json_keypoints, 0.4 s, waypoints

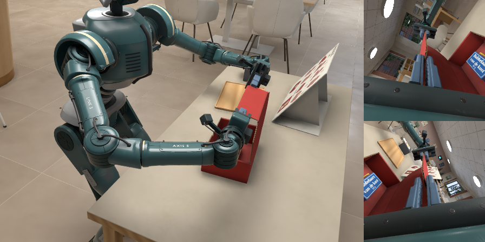R 525 -103 239, -10 99 1, 23 2 97, 10. L 506 104 239, 11 -99 0, -24 -2 -97, 6. Base. Camera 709 -992 746, -33 79 -52, 90 42 7
{"right": {"points": [537.4, -222.5, 238.1, 521.9, -103.4, 224.2, 528.8, -102.9, 253.4]}, "left": {"points": [493.2, 223.8, 239.2, 502.9, 104.2, 226.5, 509.2, 104.8, 251.4]}, "base": [0.0, 0.0, 0.000]}

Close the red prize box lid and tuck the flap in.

{"right": {"points": [559.7, -227.7, 243.5, 524.8, -110.4, 218.6, 570.2, -106.3, 270.8]}, "left": {"points": [514.1, 233.5, 245.0, 503.6, 111.9, 219.1, 549.7, 116.5, 269.9]}, "base": [-0.3, 0.0, 0.000]}
